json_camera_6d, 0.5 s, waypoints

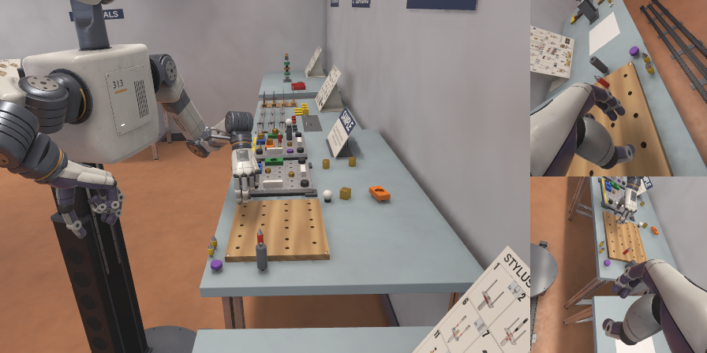R -300 82 710, 5 92 39, 54 -36 76, 39, tips 15 20 124, 24 74 126, 6 74 125, -10 40 66, -22 39 59. L -70 57 1199, 5 92 38, -14 -37 92, 44, tips 15 -17 125, 24 -76 125, 6 -76 125, -10 -40 66, -21 -39 59. Base. Camera 589, -5 -92 -39
{"right": {"position": [-0.300, 0.082, 0.710], "rotation": [-0.837, -0.173, 0.519, 0.544, -0.356, 0.760], "gripper": 0.039, "thumb": [0.015, 0.020, 0.124], "index": [0.024, 0.074, 0.126], "middle": [0.006, 0.074, 0.125], "ring": [-0.010, 0.040, 0.066], "little": [-0.022, 0.039, 0.059]}, "left": {"position": [-0.070, 0.057, 1.199], "rotation": [-0.989, 0.096, -0.108, -0.137, -0.375, 0.917], "gripper": 0.044, "thumb": [0.015, -0.017, 0.125], "index": [0.024, -0.076, 0.125], "middle": [0.006, -0.076, 0.125], "ring": [-0.010, -0.040, 0.066], "little": [-0.021, -0.039, 0.059]}, "base": [0.000, 0.000, 0.000]}

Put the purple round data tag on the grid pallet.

{"right": {"position": [-0.300, 0.082, 0.709], "rotation": [-0.837, -0.173, 0.519, 0.544, -0.357, 0.759], "gripper": 0.040, "thumb": [0.015, 0.019, 0.124], "index": [0.023, 0.074, 0.126], "middle": [0.007, 0.074, 0.125], "ring": [-0.010, 0.040, 0.066], "little": [-0.021, 0.040, 0.059]}, "left": {"position": [-0.116, 0.140, 1.027], "rotation": [-0.976, 0.126, -0.178, -0.212, -0.366, 0.906], "gripper": 0.044, "thumb": [0.015, -0.017, 0.124], "index": [0.024, -0.076, 0.125], "middle": [0.006, -0.076, 0.125], "ring": [-0.010, -0.040, 0.066], "little": [-0.021, -0.039, 0.059]}, "base": [0.000, 0.000, 0.000]}
